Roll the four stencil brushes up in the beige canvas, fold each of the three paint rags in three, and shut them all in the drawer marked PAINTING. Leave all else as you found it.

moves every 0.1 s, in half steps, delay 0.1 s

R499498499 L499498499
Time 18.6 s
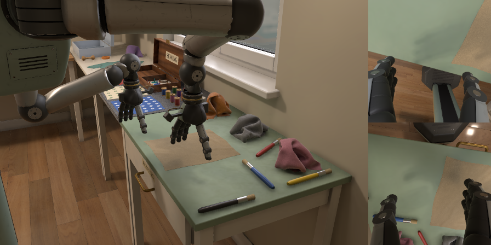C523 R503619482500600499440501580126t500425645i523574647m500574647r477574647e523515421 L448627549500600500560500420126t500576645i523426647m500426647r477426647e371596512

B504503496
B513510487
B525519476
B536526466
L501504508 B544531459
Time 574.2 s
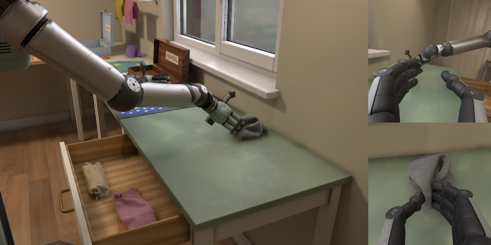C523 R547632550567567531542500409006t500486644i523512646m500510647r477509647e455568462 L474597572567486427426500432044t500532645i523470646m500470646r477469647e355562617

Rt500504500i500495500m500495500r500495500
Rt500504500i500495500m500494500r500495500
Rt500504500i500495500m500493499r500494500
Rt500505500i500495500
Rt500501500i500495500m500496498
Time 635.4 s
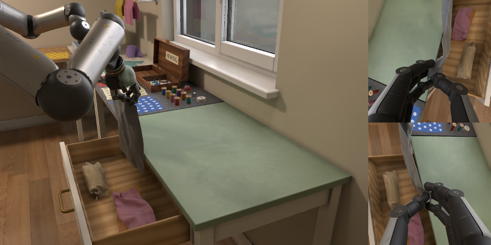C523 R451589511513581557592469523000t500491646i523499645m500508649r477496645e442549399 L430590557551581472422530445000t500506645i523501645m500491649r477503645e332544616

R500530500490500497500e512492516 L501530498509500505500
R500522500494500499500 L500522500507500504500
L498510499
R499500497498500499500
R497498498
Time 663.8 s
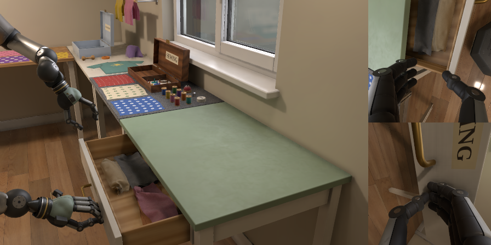C523 R429666458579550536545413521000t500491644i523505645m500505645r477503646e374579379 L401626553550586503424546455049t500534645i523467646m500467647r477467647e311554611

R540498518
R540498518
R540498518t500502499m500502501
R540498518
R539498517
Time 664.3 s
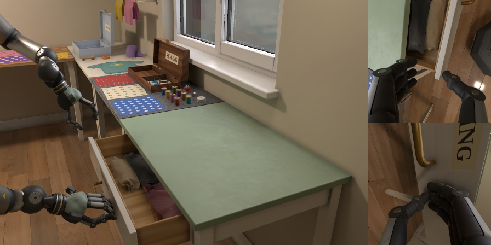C523 R438666462579550536545413521000t500490644i523505645m500504645r477503646e379581381 L401626553550586503424546455049t500534645i523467646m500467647r477467647e311554611

R540498518
R540498518t500501499
R539498517
R539498517m500503501
R539498517
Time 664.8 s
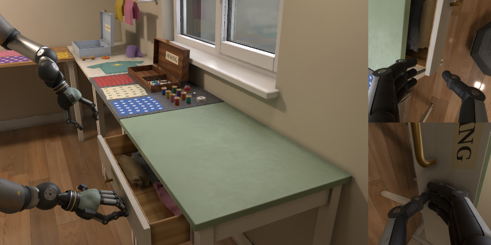C523 R446666466579550536545413521000t500490644i523504645m500504645r477502646e383582384 L401626553550586503424546455049t500534645i523467646m500467647r477467647e311554611

R540498518
R540498518
R539498517e523504516
R539498517
R540498518
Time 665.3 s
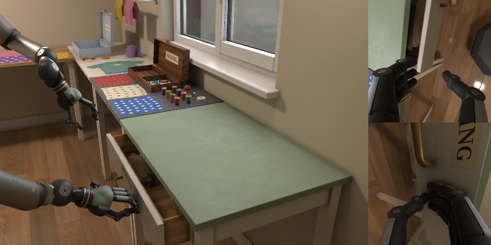C523 R455666470579550536545413521000t500490644i523504645m500504645r477502646e387583387 L401626553550586503424546455049t500534645i523467646m500467647r477467647e311554611

R539496517
R537496516
R533496514
R525496512m500503502
R517498507
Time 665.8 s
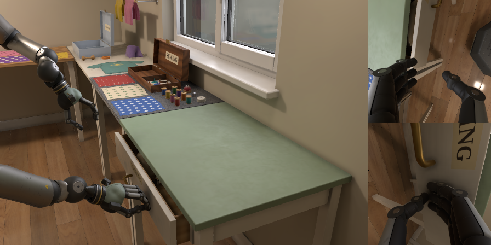C523 R463666474578550536545413521000t500490644i523504645m500504645r477502646e391584390 L401626553550586503424546455049t500534645i523467646m500467647r477467647e311554611

hold
hold
hold
R509498505
R512498507
R517498507
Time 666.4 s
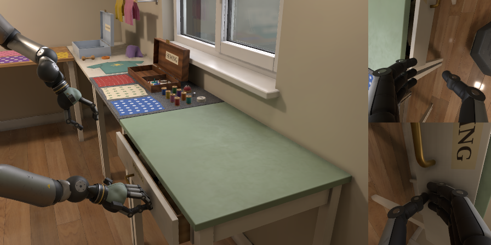C523 R464666474579550536545413521000t500490644i523504645m500504645r477502646e391584391 L401626553550586503424546455049t500534645i523467646m500467647r477467647e311554611

R518496508
R518496508t500501499
R518498508
R520498509m500504502
R520498509
